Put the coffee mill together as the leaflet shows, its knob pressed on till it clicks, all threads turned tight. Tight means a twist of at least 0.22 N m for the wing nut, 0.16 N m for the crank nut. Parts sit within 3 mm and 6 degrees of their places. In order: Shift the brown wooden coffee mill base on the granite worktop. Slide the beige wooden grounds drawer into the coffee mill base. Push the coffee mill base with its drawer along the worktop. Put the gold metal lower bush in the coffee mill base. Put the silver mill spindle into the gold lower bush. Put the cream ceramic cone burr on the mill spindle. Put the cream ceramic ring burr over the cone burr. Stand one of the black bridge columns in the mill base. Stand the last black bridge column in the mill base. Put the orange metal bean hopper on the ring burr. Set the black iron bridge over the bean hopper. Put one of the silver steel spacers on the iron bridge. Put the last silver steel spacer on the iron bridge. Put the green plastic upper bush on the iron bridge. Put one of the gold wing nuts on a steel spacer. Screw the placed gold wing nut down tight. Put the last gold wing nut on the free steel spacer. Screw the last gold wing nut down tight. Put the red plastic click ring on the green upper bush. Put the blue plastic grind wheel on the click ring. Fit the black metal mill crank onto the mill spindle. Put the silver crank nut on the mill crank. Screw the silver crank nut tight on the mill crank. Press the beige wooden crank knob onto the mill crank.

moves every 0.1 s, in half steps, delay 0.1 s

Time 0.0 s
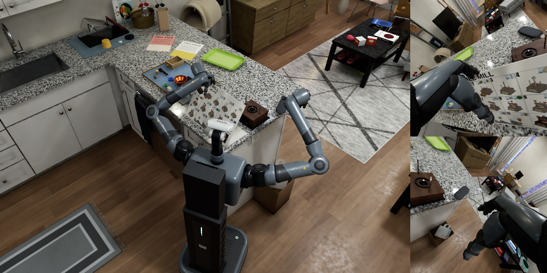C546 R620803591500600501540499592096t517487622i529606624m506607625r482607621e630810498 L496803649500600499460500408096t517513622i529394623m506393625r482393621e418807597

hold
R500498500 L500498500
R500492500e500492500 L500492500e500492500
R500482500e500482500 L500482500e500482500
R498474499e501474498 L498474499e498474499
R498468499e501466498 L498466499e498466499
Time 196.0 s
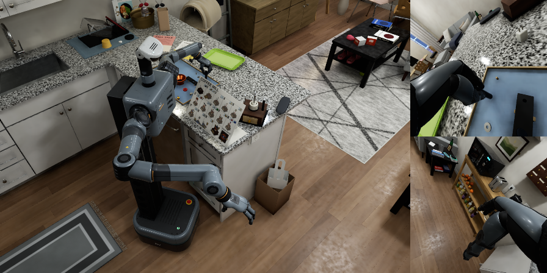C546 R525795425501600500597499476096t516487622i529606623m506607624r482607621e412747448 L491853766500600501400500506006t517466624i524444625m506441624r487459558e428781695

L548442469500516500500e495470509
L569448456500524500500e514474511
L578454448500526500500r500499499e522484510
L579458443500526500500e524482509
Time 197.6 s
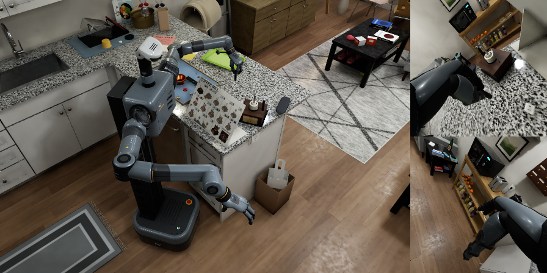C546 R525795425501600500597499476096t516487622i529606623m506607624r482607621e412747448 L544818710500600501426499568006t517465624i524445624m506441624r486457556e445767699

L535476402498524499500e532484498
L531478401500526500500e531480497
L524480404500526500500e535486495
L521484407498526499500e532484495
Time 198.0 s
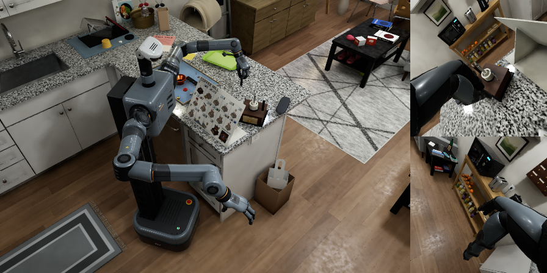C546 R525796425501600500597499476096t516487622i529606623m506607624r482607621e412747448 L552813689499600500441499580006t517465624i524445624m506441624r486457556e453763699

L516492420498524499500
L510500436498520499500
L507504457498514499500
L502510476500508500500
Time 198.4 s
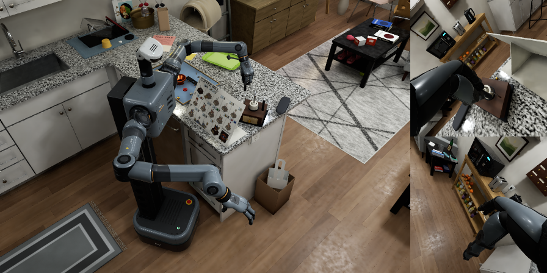C546 R525795425501600500597499476096t516487622i529606623m506607624r482607621e412747448 L555811670500600500456500590006t517465624i524445624m506441624r486457556e460760697

L500506490
L500502497
L500500500498500499500
hold
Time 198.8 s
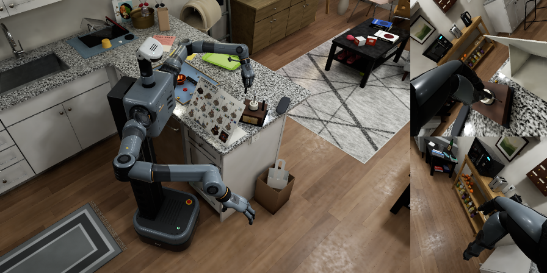C546 R525795425501600500597499476096t516487622i529606623m506607624r482607621e412747448 L556812667500600500459499591006t517465624i524445624m506441624r486457556e461759697

Lt502488496i500504499
L497504500500500497500
L496506499
L496508499500500497500
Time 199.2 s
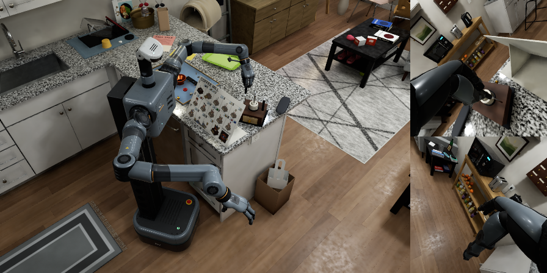C546 R525796425501600500597499476096t516487622i529606623m506607624r482607621e412747448 L556813667501600500459501591005t518465624i524444625m506441625r486457556e461760697

L498510499
L500510500
L500508500
hold
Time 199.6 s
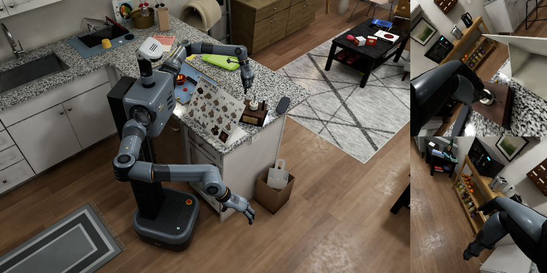C546 R525795425501600500597499476096t516487622i529606623m506607624r482607621e412747448 L555814667502600500459501591005t518465623i524444625m506441625r486457556e460761697

hold
hold
L500506503499500502500
hold
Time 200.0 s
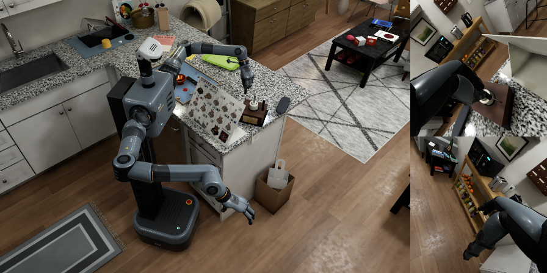C546 R525796425501600500597499476096t516487622i529606623m506607624r482607621e412747448 L555814667503600500459501591005t518464623i524444625m506441624r486457556e460761697

L499504502497500500500t499489497i500506498m500508497
L499504502496500502500
L500504503496500502500
L500502503
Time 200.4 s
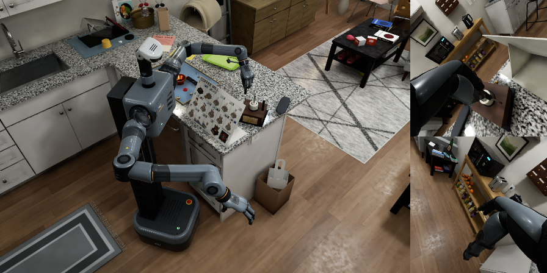C546 R525796425501600500597499476096t516487622i529606623m506607624r482607621e412747448 L555814667502600498459503591005t517465624i524445625m506442624r486457556e460762697

L502500501497500500500
hold
L499498502
hold
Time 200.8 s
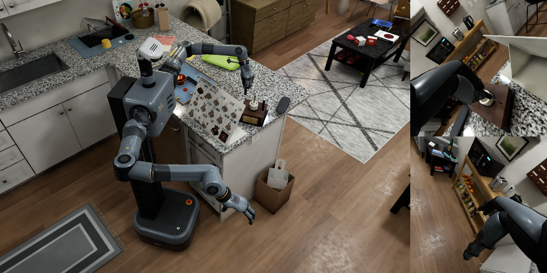C546 R525795425501600500597499476096t516487622i529606623m506607624r482607621e412747448 L555815667502600496459505591005t517465624i524445625m506441625r486457556e460763697

L497500500
hold
L498502499
L498500496
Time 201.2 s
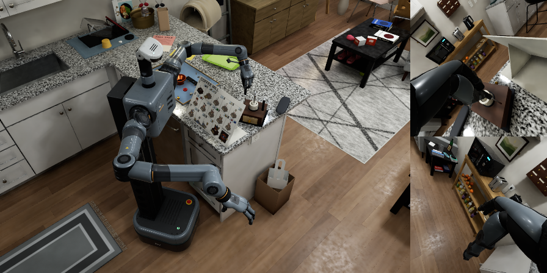C546 R525795425501600500597499476096t516487622i529606623m506607624r482607621e412747448 L555815667502600496459505591005t517465624i524445625m506441625r486457556e460763697

L501500496
hold
L503500500
L503500503
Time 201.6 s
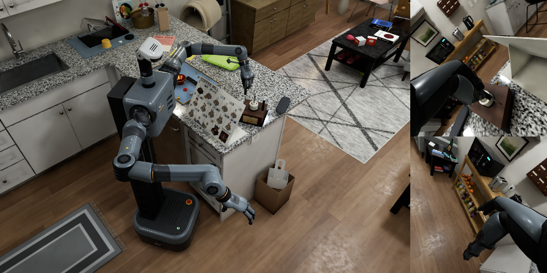C546 R525795425501600500597499476096t516487622i529606623m506607624r482607621e412747448 L555815667502600496460505591005t517465624i524445625m506441625r486457556e460763697

hold
L500500503
L497500503
L496500502
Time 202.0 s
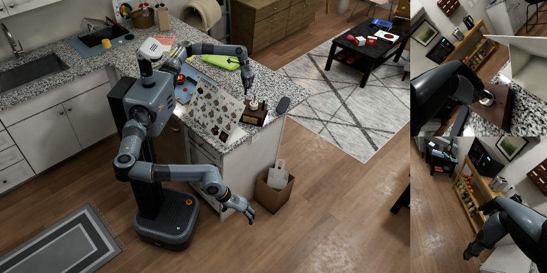C546 R525795425501600500597499476096t516487622i529606623m506607624r482607621e412747448 L556815667502600496459505591005t517465624i524445625m506441625r486457556e460763697

L496500499
L496500499
L497500497
L499500494
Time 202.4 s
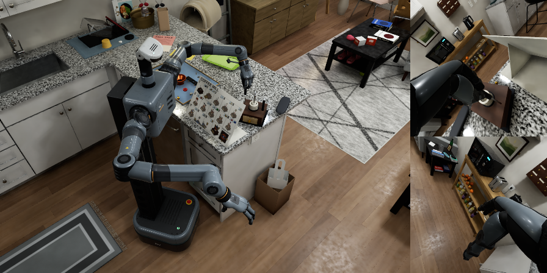C546 R525795425501600500597499476096t516487622i529606623m506607624r482607621e412747448 L555815667502600496459505591005t517465624i524445625m506441625r486457556e459763697

L503500497
L504500498e503490500
L506500499t501488496i500504499
L503500503
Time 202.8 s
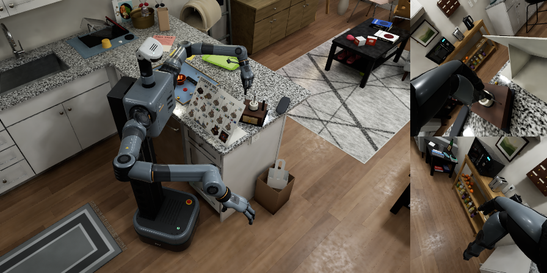C546 R525795425501600500597499476096t516487622i529606623m506607624r482607621e412747448 L555815667502600496459505591005t517465624i524445625m506441625r486457556e460762697

hold
L496500502
hold
hold
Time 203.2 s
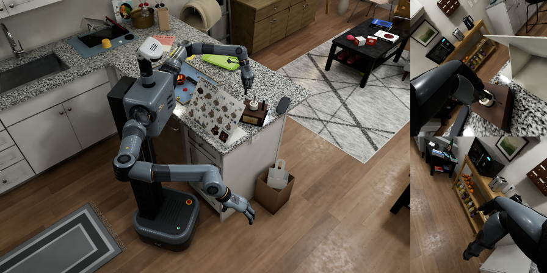C546 R525796425501600500597499476096t516487622i529606623m506607624r482607621e412747448 L555815667502600496459505591005t517465624i524445625m506441625r486457556e460762697

L500500500
hold
hold
hold
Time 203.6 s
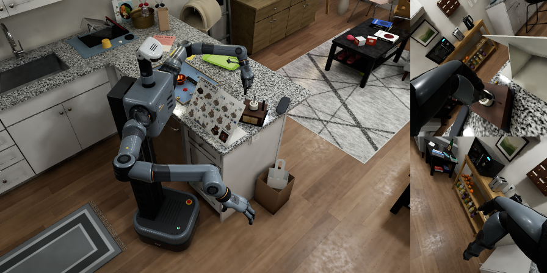C546 R525796425501600500597499476096t516487622i529606623m506607624r482607621e412747448 L555815667502600496459505591005t517465624i524445625m506441625r486457556e460762697

L500504500
L500510500
L499524502
L497538500
L500548500
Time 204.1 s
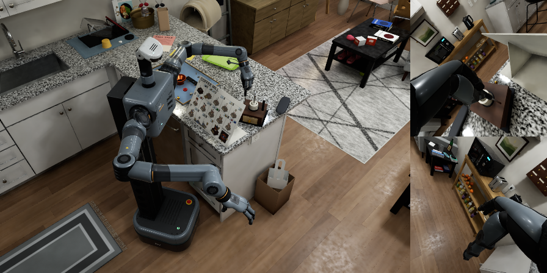C546 R525795425501600500597499476096t516487622i529606623m506607624r482607621e412747448 L555818667502600496460504591005t517465624i524445625m506441625r486457556e460763697

L500554500
L500558500
L500556500e504520495
L497550500e501518496
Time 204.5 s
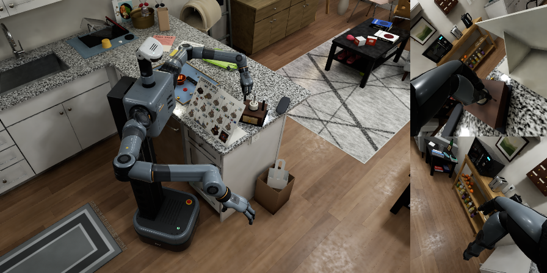C546 R525795425501600500597499476096t516487622i529606623m506607624r482607621e412747448 L555830667501600496459505591005t517465624i524445625m506441625r486457556e461768696

L497542500e501518496
L498528499e500514497
L497516500t500492497i500503498m500506497e498508499
Lt500497499i500501499m500502499e497500500
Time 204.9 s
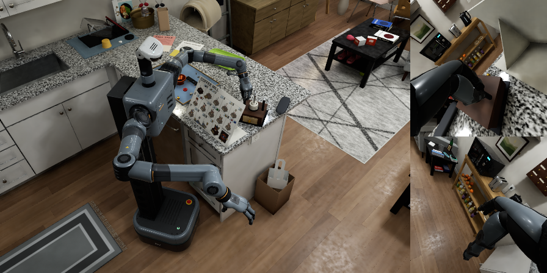C546 R525796425501600500597499476096t516487622i529606623m506607624r482607621e412747448 L555839667502600496459505591005t517465624i524445625m506441625r486457556e462772695

Lt500501500i500499500m500499500
Lt500501500i500499500m500499500
Lt500502500i500498500m500498500
Lt500502500i500497500m500498500
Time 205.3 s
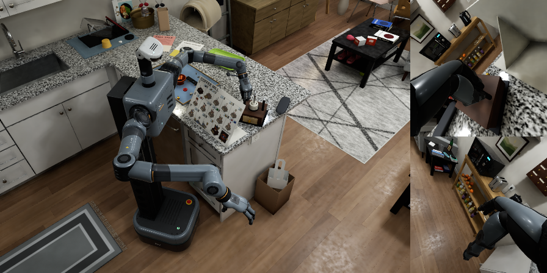C546 R525796425501600500597499476096t516487622i529606623m506607624r482607621e412747448 L555840667502600496459505591008t517466624i524444625m506439625r486457556e462772695

Lt500505500i501493500m500495499r500501502
Lt500505500i501491500m500494499r500501505
Lm500497500r500502506
Li500497500r500502506
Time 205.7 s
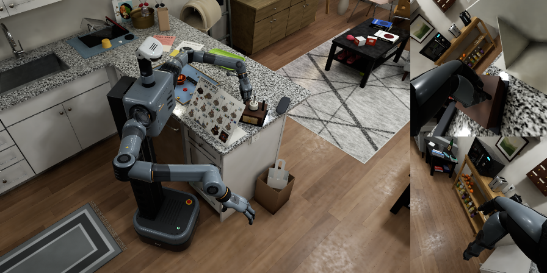C546 R525795425501600500597499476096t516487622i529606623m506607624r482607621e412747448 L555840667502600496459505591018t517471624i525437625m506434624r487458559e462772695

Lm500501500r500501505
L500490500
L500480500r500500502
L500468500
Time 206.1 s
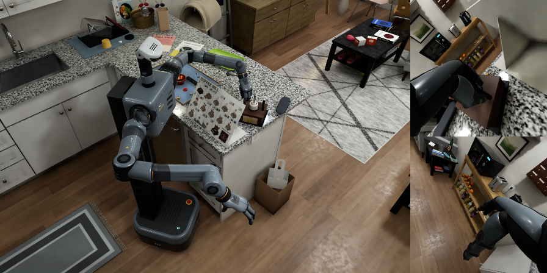C546 R525796425501600500597499476096t516487622i529606623m506607624r482607621e412747448 L555839667502600496459505591022t517472624i525434625m506434625r487460565e461772696

L500456500r500500501
L500442500
L500434500
L500442500e495474503
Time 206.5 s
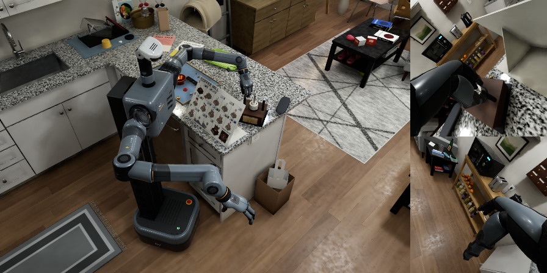C546 R525796425501600500597499476096t516487622i529606623m506607624r482607621e412747448 L555829667502600496459505591022t517472624i525434625m506434625r487460567e460768696

L500456500500500500500e495478503
L500474500e499488502
L500492500e500498500
Le500496500
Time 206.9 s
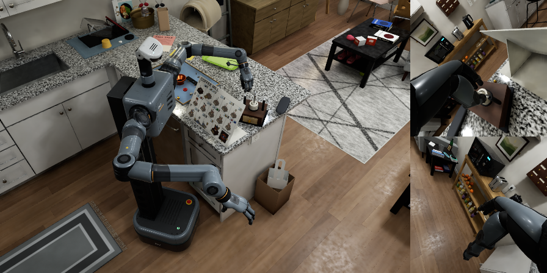C546 R525796425501600500597499476096t516487622i529606623m506607624r482607621e412747448 L555820667502600496459505591022t517472624i525434625m506434625r487460567e460764697

L500502500
hold
Li500499500
Lt500507502i501490501m500496501r500500501
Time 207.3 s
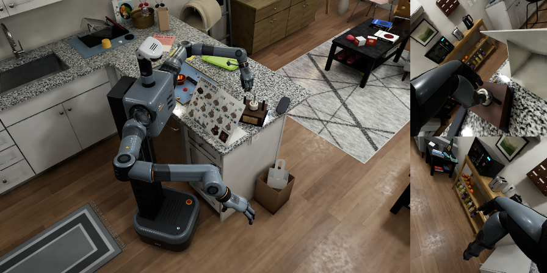C546 R525796425501600500597499476096t516487622i529606623m506607624r482607621e412747448 L555819667502600496459505591022t517472624i525434625m506434625r487460567e460763697

Lt499528501i503468498m500479501r500498515
Lt499550492i505450489m500461496r499474541
Lt500552484i505449481m500449487r495438545
Lt501536484m500458484r493414519
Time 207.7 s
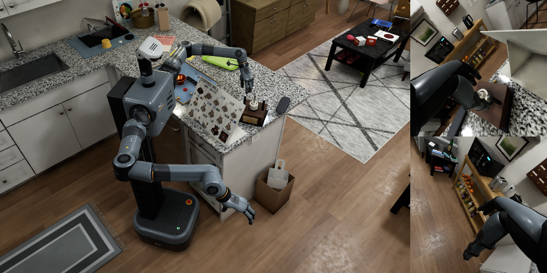C546 R525795425501600500597499476096t516487622i529606623m506607624r482607621e412747448 L555819667502600496459505591074t516499625i528403623m506413625r487457586e460763697

Lt501518488i502485490m500476488
Lm500488492r497468488
Lt500505495r499490494
Lt500502498
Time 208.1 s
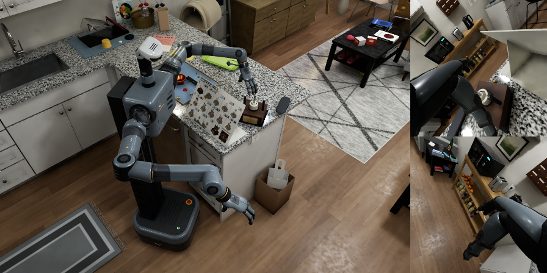C546 R525796425501600500597499476096t516487622i529606623m506607624r482607621e412747448 L555819667502600496460505591096t517535608i532371606m506372609r480373606e460763697

hold
L500496500t500498501i500503502m500503502r500503503
L497478503t500494505i499508507m500509507r501509507
L494458508t500489509i499511510m500512510r501513510
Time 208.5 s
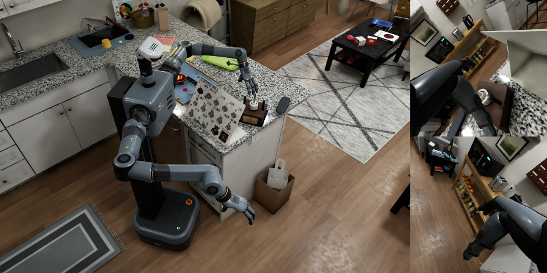C546 R525796425501600500597499476096t516487622i529606623m506607624r482607621e412747448 L555818667502600496459505591096t517536607i532372607m506371609r480371606e460763697

L486444524500496500500t500489509i499510509m500510509r501508506
L474438541500490500500i500502500m500501500r501505504
L461448561500486500500t500488506i500506502m500503500r500503502
L450464578502484501500t500501499i500502501m500502501
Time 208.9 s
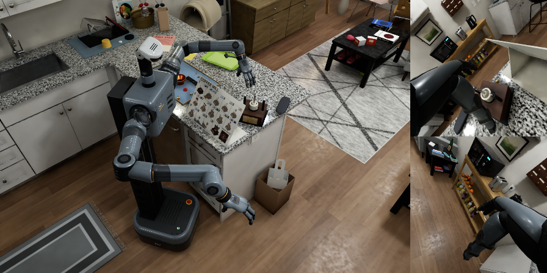C546 R525796425501600500597499476096t516487622i529606623m506607624r482607621e412747448 L551806674503600496455505589096t517524617i530381615m506380616r481381614e455762698

L445482584500484503500t500502498e442514505
L442496584500484503500i500500501m500501502e442516502
L439506582502484501500e446518500
L436514579502484501500e446518497
